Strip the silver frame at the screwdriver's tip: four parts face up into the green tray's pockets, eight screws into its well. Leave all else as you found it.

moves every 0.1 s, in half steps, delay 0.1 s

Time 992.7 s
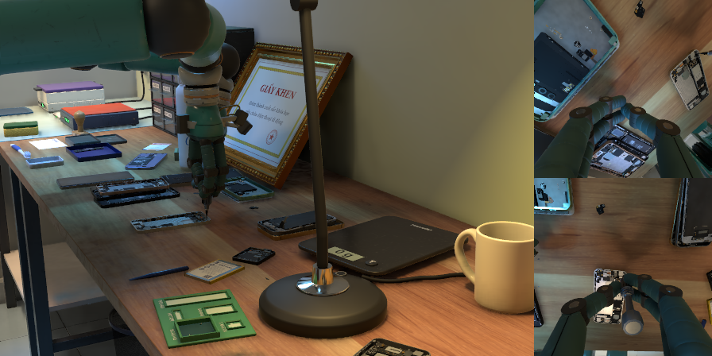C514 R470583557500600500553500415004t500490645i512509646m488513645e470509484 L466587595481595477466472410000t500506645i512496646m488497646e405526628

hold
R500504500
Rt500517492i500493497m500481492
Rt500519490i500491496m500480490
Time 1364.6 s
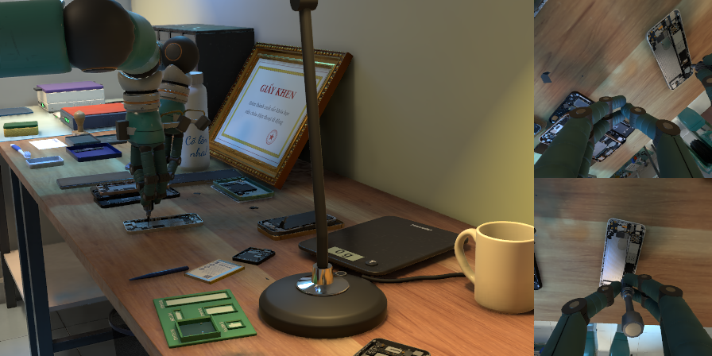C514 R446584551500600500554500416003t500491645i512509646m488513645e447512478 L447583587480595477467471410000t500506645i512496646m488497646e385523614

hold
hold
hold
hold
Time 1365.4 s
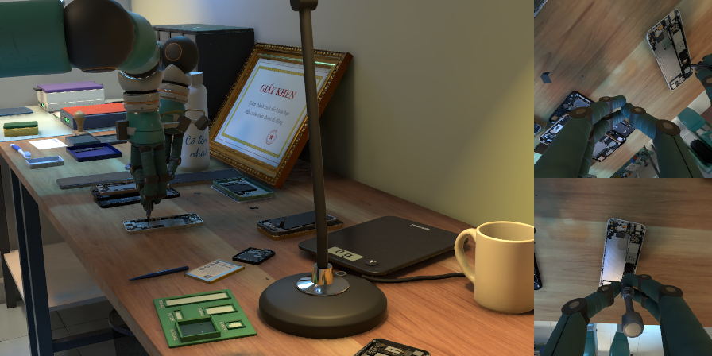C514 R446584551500600500554500416003t500491645i512509646m488513645e447512478 L447583587480595477467471410000t500506645i512496646m488497646e385523614

R496504501500440500500e500500500
R496504501500416500500
R496504501500402500500
R496504499500396500500e500500500
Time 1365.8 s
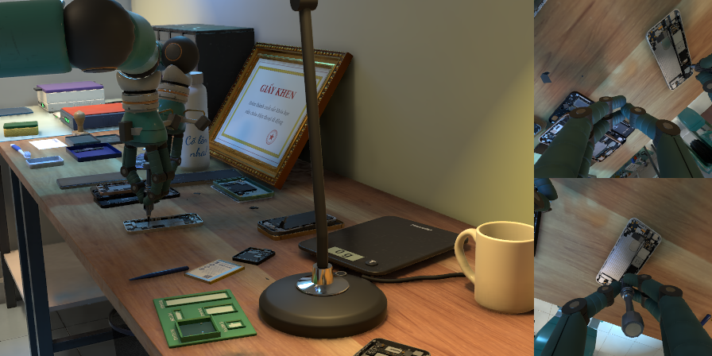C514 R445584551500600500590500457003t500491645i512509646m488513645e447512478 L447583587480595477467471410000t500506645i512496646m488497646e385523614

R496504499500396500500
R496504499500396500500
R495504497498396500500e500502500
R497504496498396500500
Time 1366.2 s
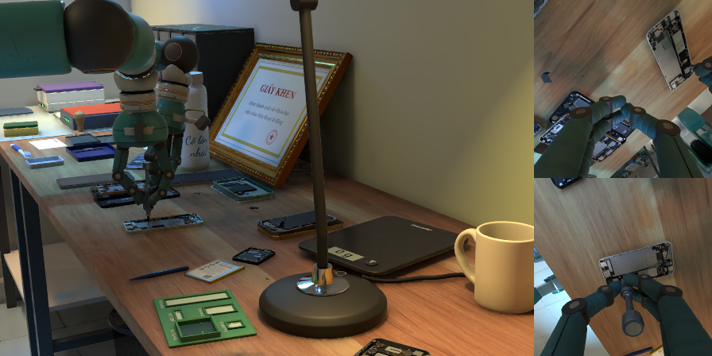C514 R444584551500600500595500531003t500491645i512509646m488513645e447512477 L447583587480595477467471410000t500506645i512496646m488497646e385523614

R497504496500402500500
R499504496500438502500
hold
R500504498498496500500
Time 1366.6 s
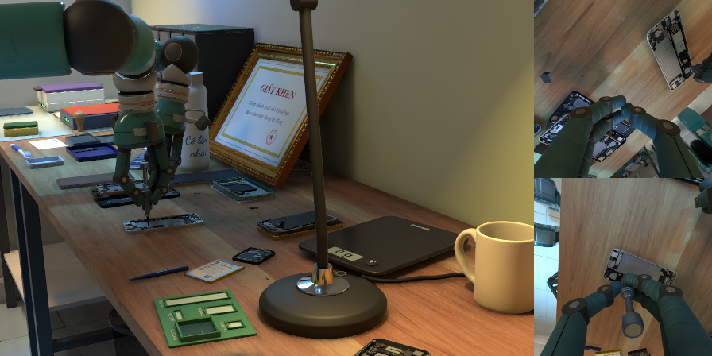C514 R444584550500600500571500570003t500491645i512509646m488513645e447513477 L447583587480595477467471410000t500506645i512496646m488497646e385523614

hold
hold
R500504500500500500500
hold
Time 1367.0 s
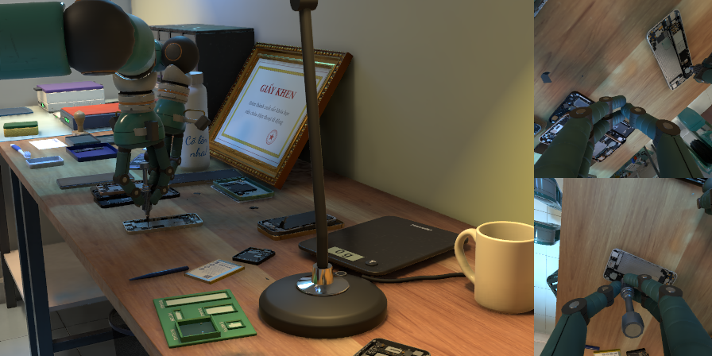C514 R444584550500600500571500571003t500491645i512509646m488513645e447513477 L447583587480595477467471410000t500506645i512496646m488497646e385523614

hold
hold
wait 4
R500498498
R500494498
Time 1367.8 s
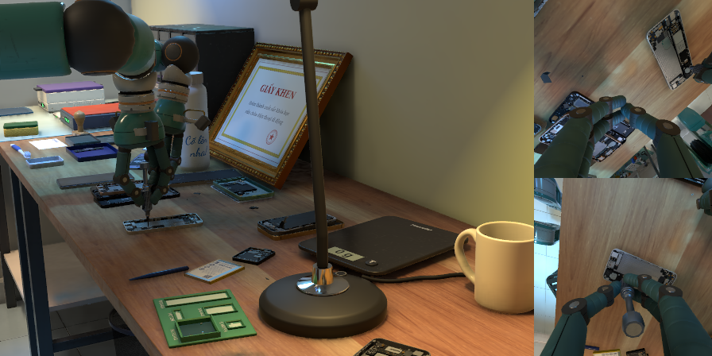C514 R444584550500600500571500571003t500491645i512509646m488513645e447513477 L447583587480595477467471410000t500506645i512496646m488497646e385523614

R500494500t500518490i500492497m500479490
Rt500514493i500496498m500482492
hold
hold
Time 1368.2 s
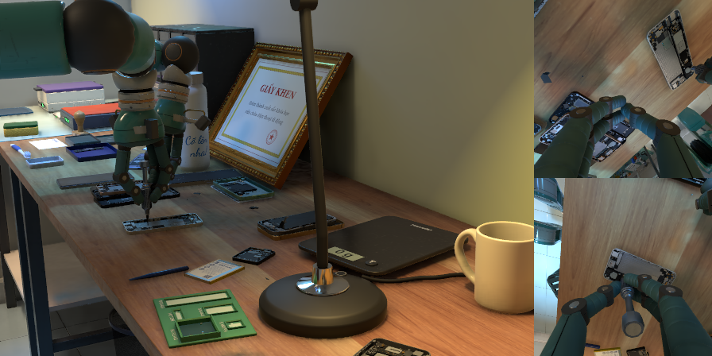C514 R444583550500600500571500571004t500490645i512509646m488513645e447512477 L447583587480595477467471410000t500506645i512496646m488497646e385523614

R500502500
hold
R500504500
R500504500
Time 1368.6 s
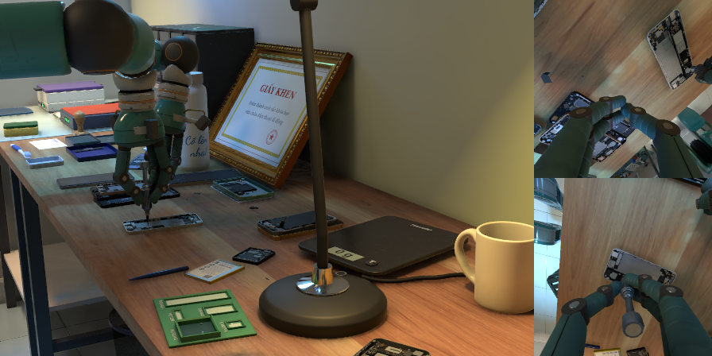C514 R444584550500600500571500571004t500490645i512509646m488513645e447513477 L447583587480595477467471410000t500506645i512496646m488497646e385523614

R500504500
R500504500
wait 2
Ri500495499
Rt500516492i500494498
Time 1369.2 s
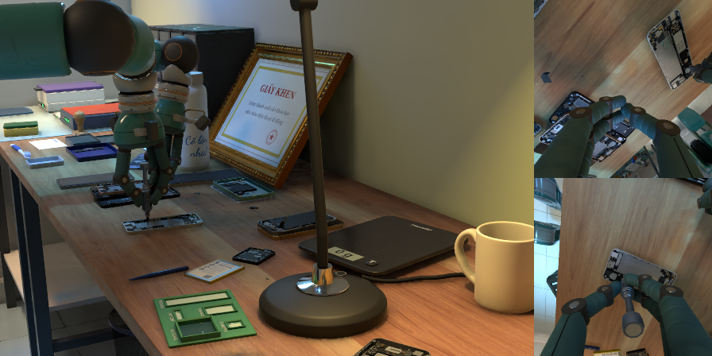C514 R444584550500600500571500571004t500490645i512509646m488513645e447513477 L447583587480595477467471410000t500506645i512496646m488497646e385523614

Rt500518491i500493498m500480491
Rt500520489i500491496m500478489
Rt500521489i500490496
hold
hold
